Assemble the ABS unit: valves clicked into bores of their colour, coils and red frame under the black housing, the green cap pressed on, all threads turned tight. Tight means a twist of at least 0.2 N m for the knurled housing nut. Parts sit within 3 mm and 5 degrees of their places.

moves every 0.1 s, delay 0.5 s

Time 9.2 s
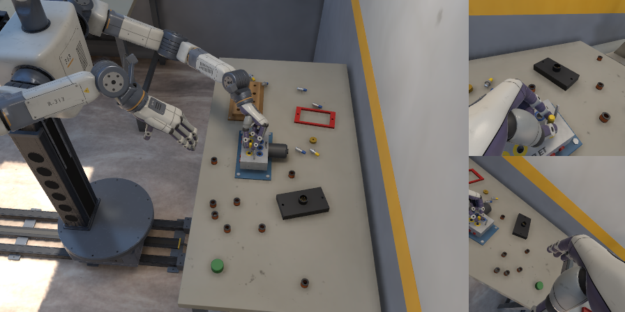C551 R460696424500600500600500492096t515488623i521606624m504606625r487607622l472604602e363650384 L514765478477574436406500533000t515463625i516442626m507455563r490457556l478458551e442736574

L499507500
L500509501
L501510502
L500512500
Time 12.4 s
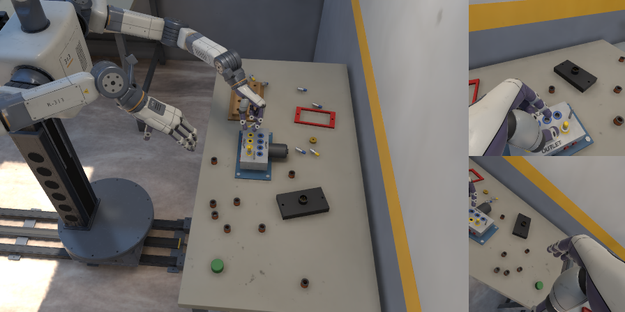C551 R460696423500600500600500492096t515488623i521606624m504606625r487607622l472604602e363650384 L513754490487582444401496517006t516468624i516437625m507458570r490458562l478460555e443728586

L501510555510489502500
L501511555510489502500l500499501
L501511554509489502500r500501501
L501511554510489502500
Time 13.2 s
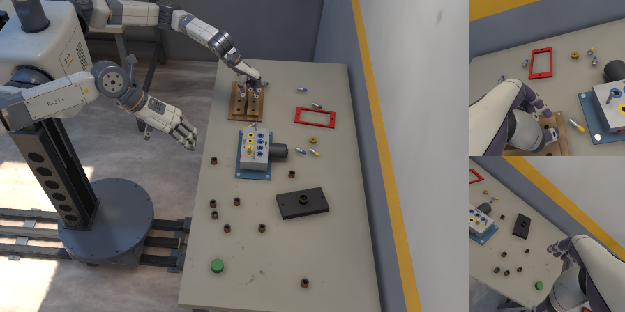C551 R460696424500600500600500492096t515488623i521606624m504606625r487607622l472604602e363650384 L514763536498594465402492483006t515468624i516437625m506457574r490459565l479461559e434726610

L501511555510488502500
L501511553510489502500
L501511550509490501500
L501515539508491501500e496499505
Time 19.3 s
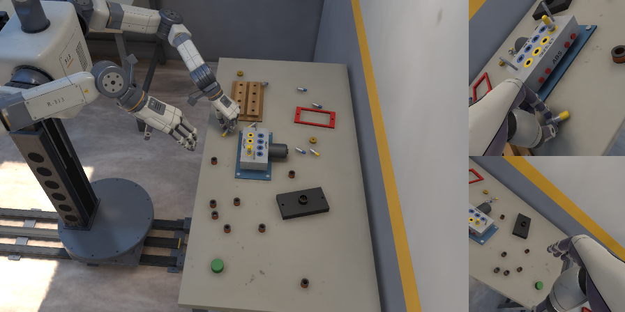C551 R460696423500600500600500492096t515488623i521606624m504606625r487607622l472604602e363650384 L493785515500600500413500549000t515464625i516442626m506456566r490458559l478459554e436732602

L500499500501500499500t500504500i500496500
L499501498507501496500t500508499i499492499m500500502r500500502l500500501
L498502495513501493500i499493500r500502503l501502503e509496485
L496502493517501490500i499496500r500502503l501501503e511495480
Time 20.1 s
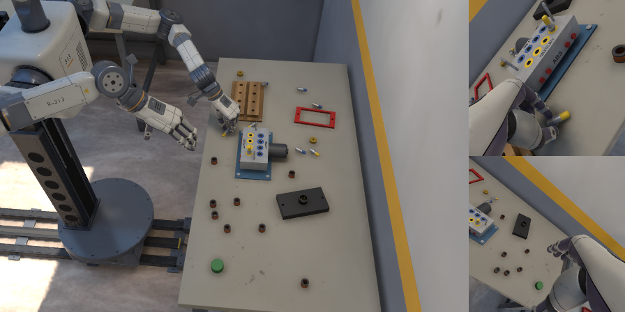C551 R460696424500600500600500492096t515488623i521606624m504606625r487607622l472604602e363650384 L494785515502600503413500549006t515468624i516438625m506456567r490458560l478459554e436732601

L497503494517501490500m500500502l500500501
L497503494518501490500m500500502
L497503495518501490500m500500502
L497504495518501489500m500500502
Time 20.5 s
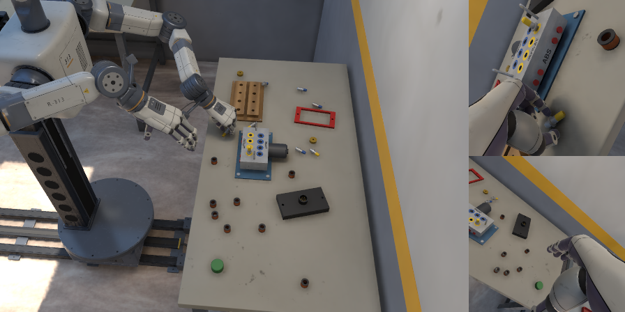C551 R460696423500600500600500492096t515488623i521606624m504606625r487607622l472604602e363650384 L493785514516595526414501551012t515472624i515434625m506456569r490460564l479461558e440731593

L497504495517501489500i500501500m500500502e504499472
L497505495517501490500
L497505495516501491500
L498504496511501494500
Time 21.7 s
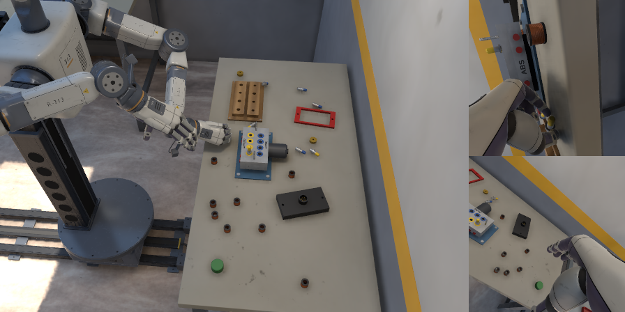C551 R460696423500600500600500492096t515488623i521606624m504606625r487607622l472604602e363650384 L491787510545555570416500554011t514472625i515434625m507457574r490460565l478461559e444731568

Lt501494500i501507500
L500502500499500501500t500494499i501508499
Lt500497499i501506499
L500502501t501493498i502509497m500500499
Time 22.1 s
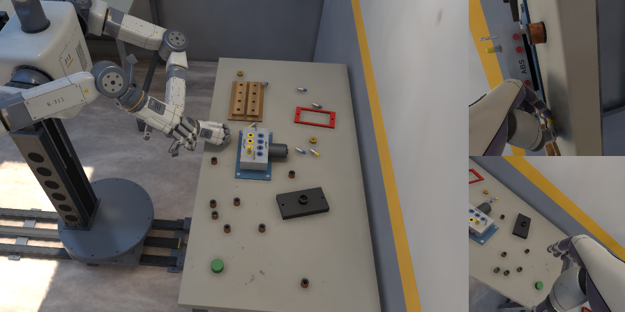C551 R460696423500600500600500492096t515488623i521606624m504606625r487607622l472604602e363650384 L491786510545555570416500554005t515467625i515438626m507457574r490460565l478461559e444731568

Lt501489496i502513495m500500497r500500497l501500498
Lt502487495i503515494
L499499501m500500497r500500497l501500497
L499495501t501488496i502515495m500500497r500500497
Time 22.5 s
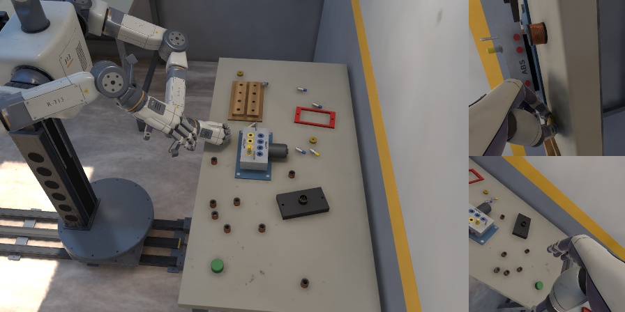C551 R460696423500600500600500492096t515488623i521606624m504606625r487607622l472604602e363650384 L491786510545555570416501554000t515463625i515441627m507457574r490460565l478461559e444731568

L500489501496500503500i502515495m500500497l501500498
L502481501491500507500t501491498i502511497m500500497r500500497l500500498
L501475502486500510500t501494499i501508498m500500497l500500498
L501473502483500511500t501493498r500499498l500499498e503486527
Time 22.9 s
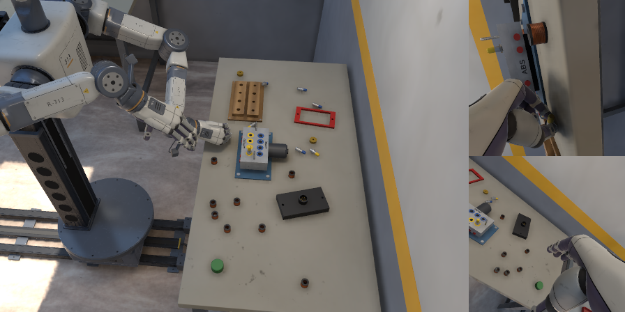C551 R460696423500600500600500492096t515488623i521606624m504606625r487607622l472604602e363650384 L491786510545555570416501554000t515462624i516442626m507456571r490460563l479461557e444731568

L502473502483500511500
L503473501483500512500r500498500l500499500
L503475500482500512500
L505478498482500512500
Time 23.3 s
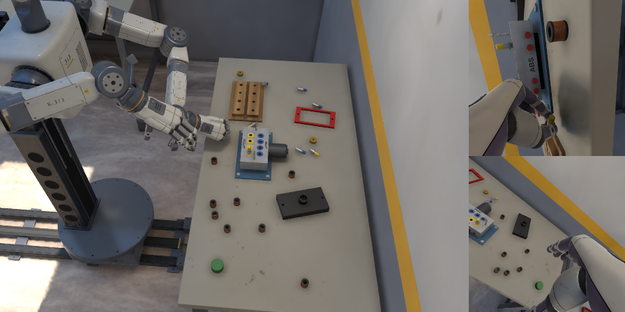C551 R460696423500600500600500492096t515488623i521606624m504606625r487607622l472604602e363650384 L491781510542563565416499554000t515463625i516442626m507456568r490460560l479460555e445730571

L507482497483501511500
L510486494483501511500
L512489491483500512500
L514492488482500512500
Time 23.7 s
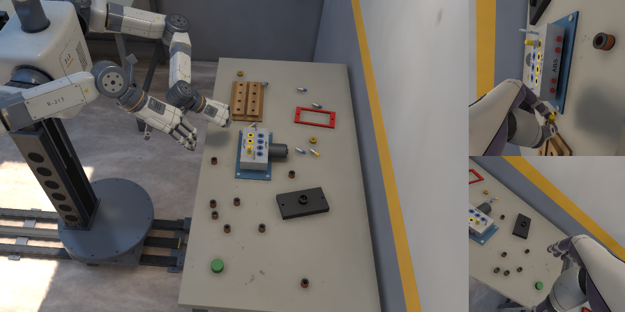C551 R460696423500600500600500492096t515488623i521606624m504606625r487607622l472604602e363650384 L491772510530583548416499554000t515464625i516442626m507456566r490459559l479459553e446725582

L516495486482500511500e499502501
L517498486483500511500
L517498485483500511500t501491497i501509497
L517498484482501512500t501490497i502510497r499500499l500500499
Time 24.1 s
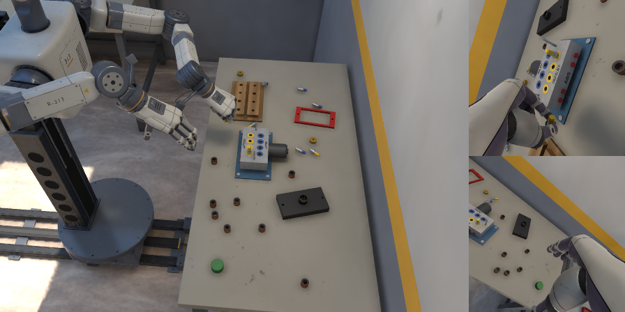C551 R460696424500600500600500492096t515488623i521606624m504606625r487607622l472604602e363650384 L494765507516595526417499555000t515464625i516442626m507456566r490458559l478459554e444724589

L518498484482501511500t501492497i501509497
L518498485482500511500t501490497i501510497m500499499r500499499
L518500484483500511500i502511496m500499498r500499499l500500499
L518500484483500511500t501493498i501507498
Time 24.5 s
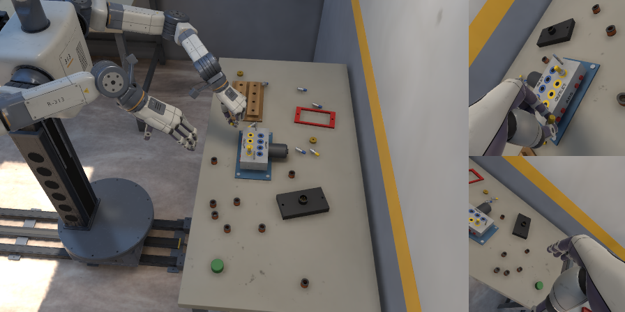C551 R460696424500600500600500492096t515488623i521606624m504606625r487607622l472604602e363650384 L500763501500600502417499555000t515464625i516442626m507456566r490458559l478459554e444724589

L517499483482500511500m500501500l501500500
L517500484482500512500m500501501r500500501l501500501
L514505487483500511500m500500502
L510512492483500511500
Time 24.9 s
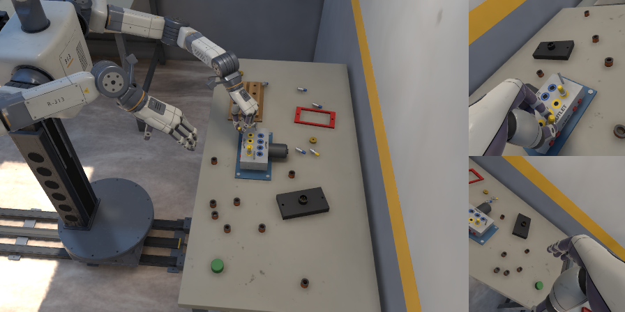C551 R460696423500600500600500492096t515488623i521606624m504606625r487607622l472604602e363650384 L506763494484596478417499556000t515464624i516443626m507456566r490458558l478459553e444727584

L506514497486500509500
L502509500
Lt501492498i501509497
Lt501493498i501508497r500501500
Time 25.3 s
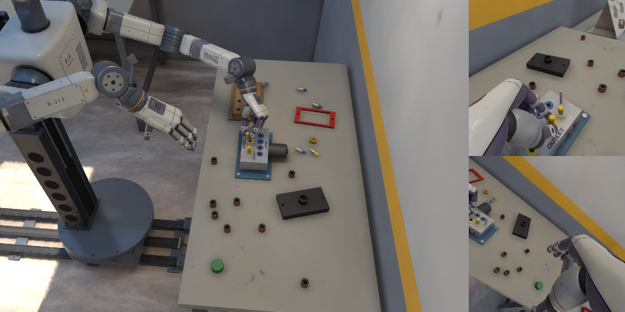C551 R460696423500600500600500492096t515488623i521606624m504606625r487607622l472604602e363650384 L512762487469585456418499557000t515464625i516442626m507456565r490458558l479459553e444730575

L500500500
Li501507498
L500503499500500498500
L499506499500500497500
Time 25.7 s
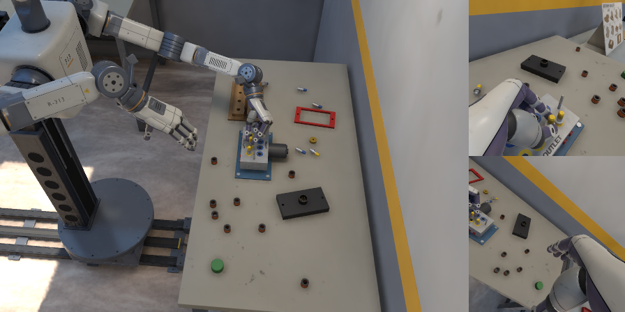C551 R460696423500600500600500492096t515488623i521606624m504606625r487607622l472604602e363650384 L514766485461573444418500557000t515464625i516442626m507455567r490458559l479459553e443733568

L498508500
L499507500
L501508501
L501509501
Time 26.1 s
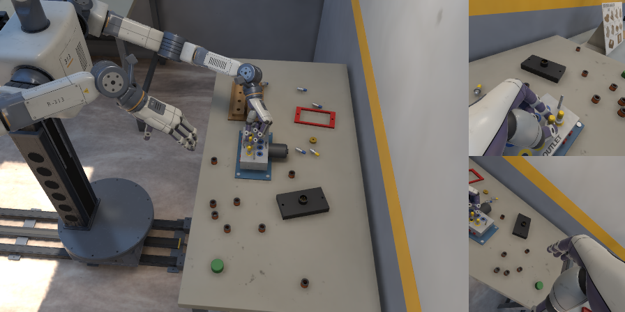C551 R460696423500600500600500492096t515488623i521606624m504606625r487607622l472604602e363650384 L514766485462574444418500557000t515464625i516442626m507455567r490458559l479459553e443733569

L499511500t500492498i501508498
L498512499t499491498i501510497
L500511501t498491497i502511496m500500498r500499499l500500499
L502509503t498490497i502512496r500499498
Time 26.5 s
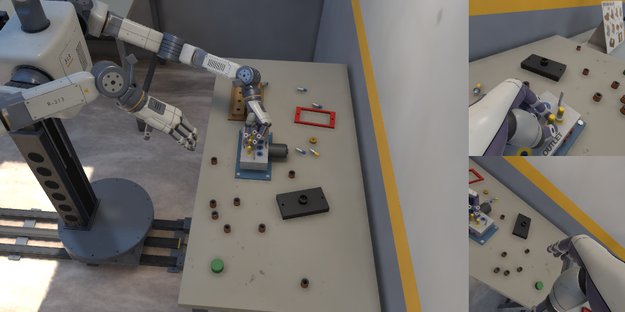C551 R460696424500600500600500492096t515488623i521606624m504606625r487607622l472604602e363650384 L514769485464575444418502557000t515464625i516442626m507455567r490458559l479459553e442735569

L501509502t498488496i502513495m500500497l500499498
L499507499t497488496i502514495r500499498
L499504499
L499502500m500500499
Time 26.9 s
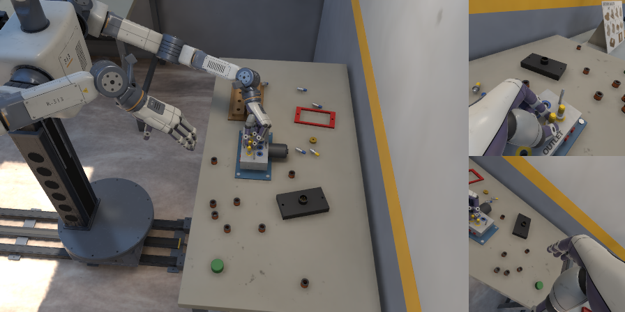C551 R460696424500600500600500492096t515488623i521606624m504606625r487607622l472604602e363650384 L514770485464574444418503557000t517463625i516442626m507455567r490458559l479459553e442736568

L500501500
hold
hold
hold
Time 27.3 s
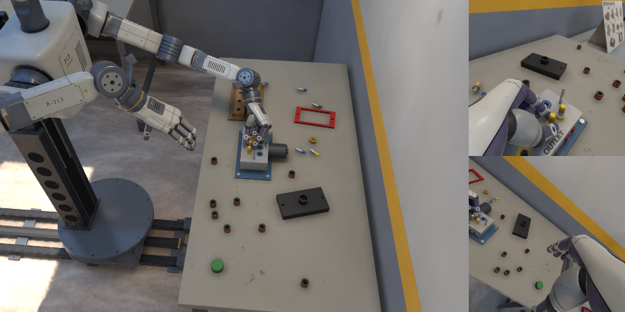C551 R460696424500600500600500492096t515488623i521606624m504606625r487607622l472604602e363650384 L514771485464574444418503557000t518463625i516443626m507455564r490457557l478458551e442736568

Lt499494498i501507498
L500500500t501500500i500501500
L500494500t500502500i500498500
L500488500t500504500i500496500
L500482500t499505500i499495499m500500502r500501502l500501501
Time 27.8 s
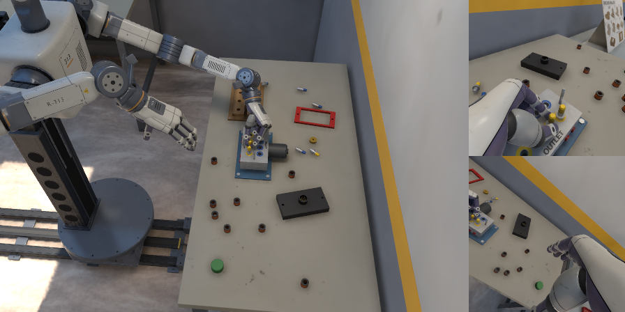C551 R460696423500600500600500492096t515488623i521606624m504606625r487607622l472604602e363650384 L514770485464575444418502557000t517463625i516443626m507455563r490457556l478458551e442736568

L500479500501500499500i499496499m500501505r500500504l500500503
L500473500503501497500t499502500m500501504r500501504l500502505e507485508
L500468503505502496500i500500499m499501507l500501503
L502470518508503494500i500501500m499499504r500503504l501502504
L503479534510504493500m500499504r500502504
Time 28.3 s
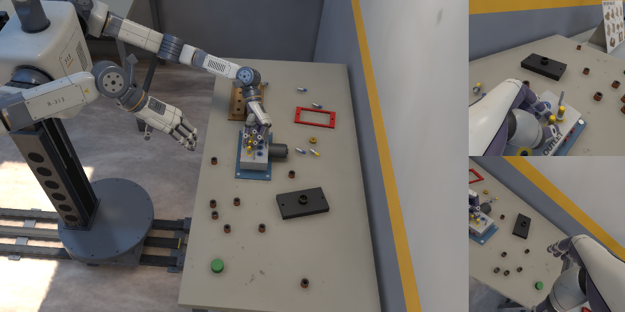C551 R460696423500600500600500492096t515488623i521606624m504606625r487607622l472604602e363650384 L514768485463575444418502557003t517466625i516440626m507455563r490457556l478458551e442735569

L505490549510505492500t499500500m500500502r500501505l501501503
L505499553510505493500m500501503r500500502
L506505555509504493500m500500502r500500502l500500501
L505507553509504493500m500500502l500500501
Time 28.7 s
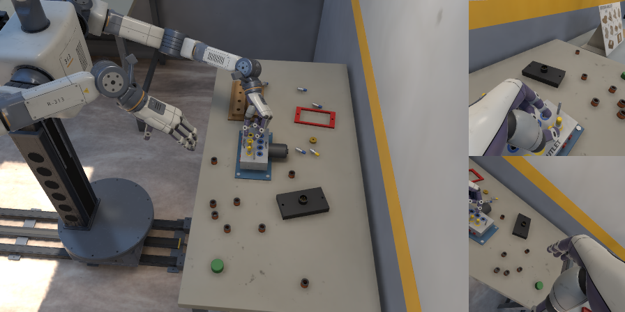C551 R460696423500600500600500492096t515488623i521606624m504606625r487607622l472604602e363650384 L514758485466578447419503558008t516469625i515437625m507456568r490458560l478460555e445730572

L504516549510504492500m500500501e494499528
L504525542511505492500
L503539528511505492500
L501546513510504493500
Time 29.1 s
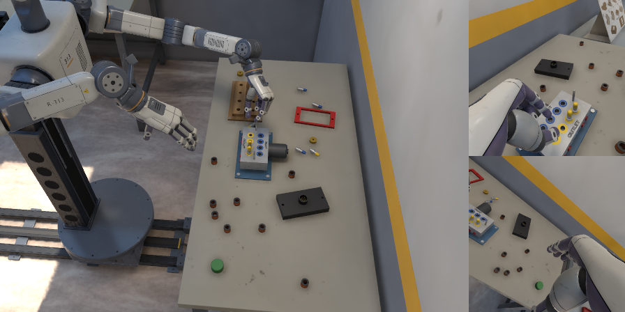C551 R460696424500600500600500492096t515488623i521606624m504606625r487607622l472604602e363650384 L516753502471587461422503563007t515469625i515438625m506456573r490460565l479461559e445726583

L499546502508503494500
L499536499506502495500
L499521499504502497500
hold
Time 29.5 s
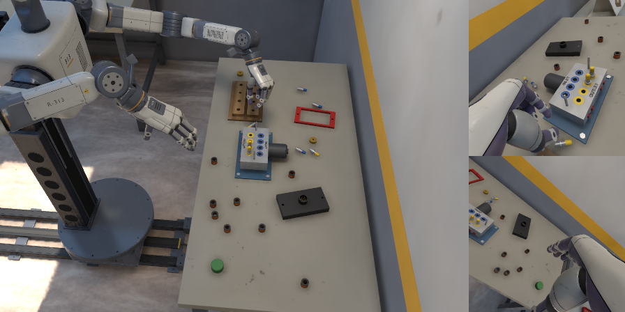C551 R460696423500600500600500492096t515488623i521606624m504606625r487607622l472604602e363650384 L518759522479594475426502568007t515469625i515438625m506457574r490460566l479461560e442726594

hold
hold
L499505494495502505500t500501500i500498500
L497510489491505510500
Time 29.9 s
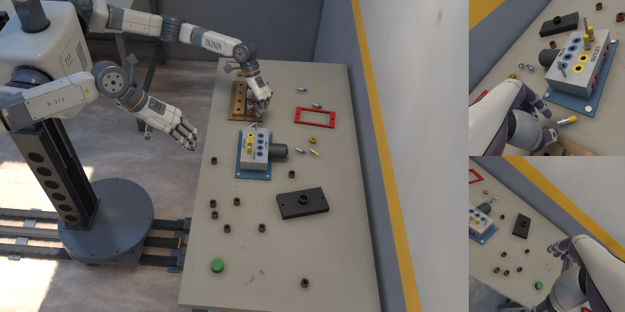C551 R460696423500600500600500492096t515488623i521606624m504606625r487607622l472604602e363650384 L518776526486598486430500571007t515469625i515438625m506457574r490460566l479461560e440732594

L496514487489506512500
L497513489491506510500
L498513494
L499511497498501502500
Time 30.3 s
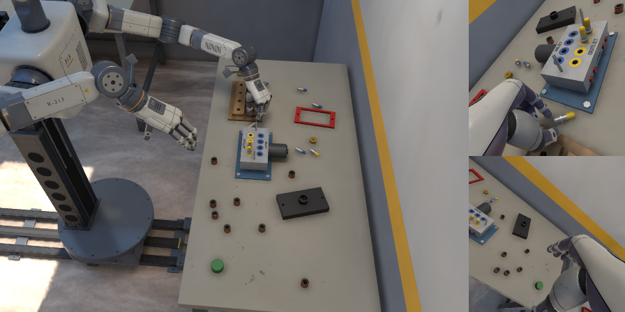C551 R460696424500600500600500492096t515488623i521606624m504606625r487607622l472604602e363650384 L518778526487598488430500572007t515469625i515438625m506457574r490460566l479461560e439732593

L500508500
hold
L500502500
Lt499501500
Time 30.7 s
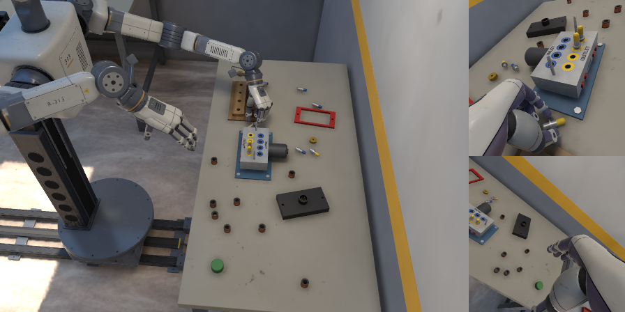C551 R460696423500600500600500492096t515488623i521606624m504606625r487607622l472604602e363650384 L516783521473594478436500577009t515470625i515436625m506457575r490460566l479461560e441734585

hold
Lt499494500i500504500
L500502500501500499500
Li500505500
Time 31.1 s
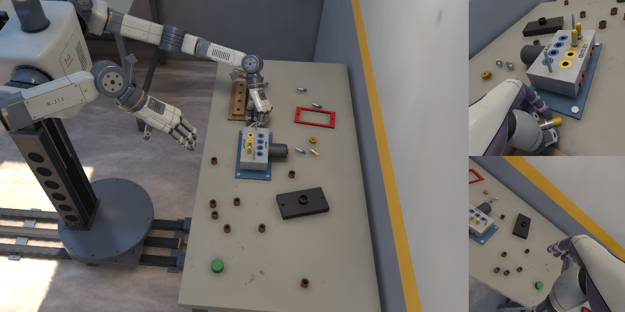C551 R460696424500600500600500492096t515488623i521606624m504606625r487607622l472604602e363650384 L516785521471593476436500577009t516470625i515436625m506457575r490460566l479461560e441734582

L500502500500500500500t499493499i500505500
Lt499494499i500505500
Lt499494499
Lt500496498i501505498m500500499r500500499
Lt500492497i502509496m500500497r500500498l500499498
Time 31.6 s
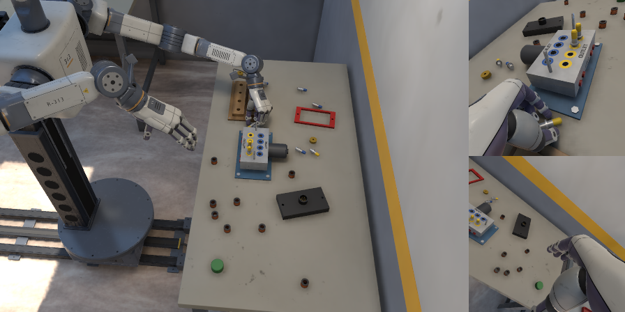C551 R460696424500600500600500492096t515488623i521606624m504606625r487607622l472604602e363650384 L516785521471593476436500577005t516468625i515439625m506457575r490460566l479461560e441734582

Lt500488496i502512495r500500497l501500497
Lm500500497r500500497l501500497
L500500500m500500497r500500497l501499497
L500496500m500500497r500500497l501500497
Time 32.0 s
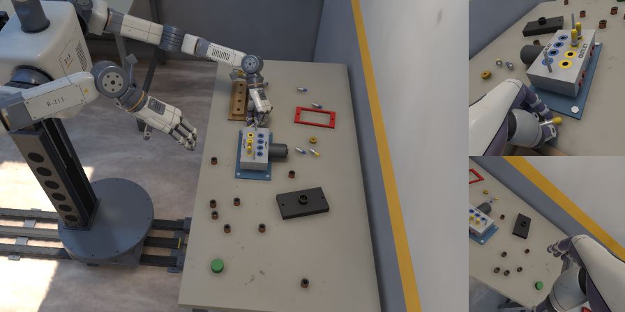C551 R460696423500600500600500492096t515488623i521606624m504606625r487607622l472604602e363650384 L516785521471593476436500577000t516464625i516442626m506457575r490460566l479461560e441734583

L500490500t500490497i501508498m500500497r500500497l500500498
L500482500t501494498i501505499m500500497r500500497l500500498
L497475499t501495499i501504499m500500497r499499498
L491468497i501505498l500499499e500491517
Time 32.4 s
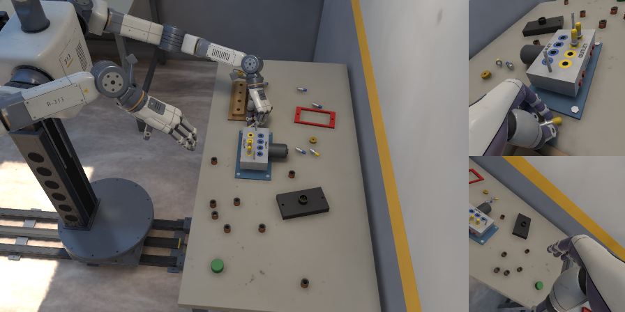C551 R460696424500600500600500492096t515488623i521606624m504606625r487607622l472604602e363650384 L516785521471593476436500577000t516464624i516443625m506456572r490460563l479461557e441734583

L478473492r499498500e495497524
L463487487e488507529
L453502483t501493498i501507498r500499500e483515528
L450509483t501492497i501508497m500499499r500499499l500499499
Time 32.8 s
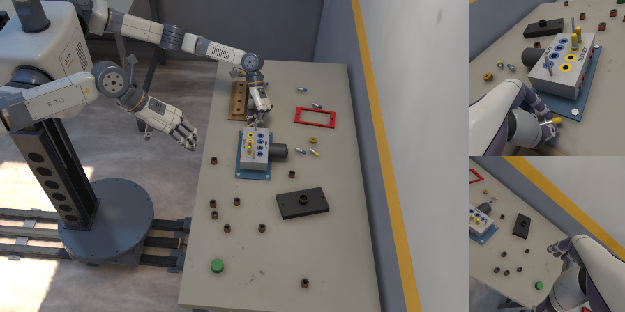C551 R460696423500600500600500492096t515488623i521606624m504606625r487607622l472604602e363650384 L516782521471593477437500577000t515463624i516442626m507456568r491460560l479461554e442733584

L460515486t501491497i501509497m500499498r500499498
L476524492t501490497i502510497m500499498r500499498
L491526497t501489496i502511496m500500498r500499498l500500499
L498521499t500492498i501507498
